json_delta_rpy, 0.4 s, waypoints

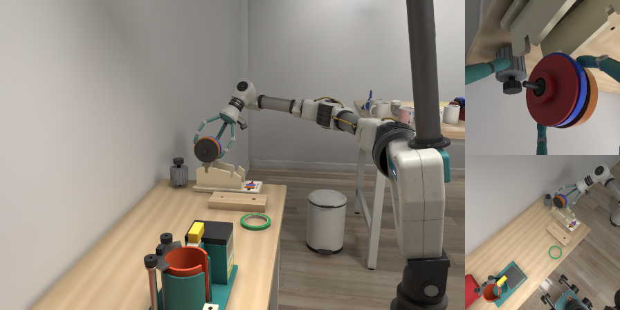R 712 -464 152, 41 56 -72, -27 83 49, 106, tips 0 -58 199, 52 29 199, -53 29 199. Base. Camera 285 955 596, 22 -93 -30, -98 -22 -2

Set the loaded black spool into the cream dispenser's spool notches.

{"arm": {"position": {"x": -0.5, "y": -0.4, "z": -11.5}, "rotation": {"roll": -2.4, "pitch": -2.2, "yaw": -0.7}, "grip": 0.52, "thumb": {"thumb_x": 0.0, "thumb_y": 0.1, "thumb_z": 0.8}, "index": {"index_x": -31.1, "index_y": -3.0, "index_z": -3.0}, "middle": {"middle_x": 31.1, "middle_y": -2.8, "middle_z": -2.0}}}
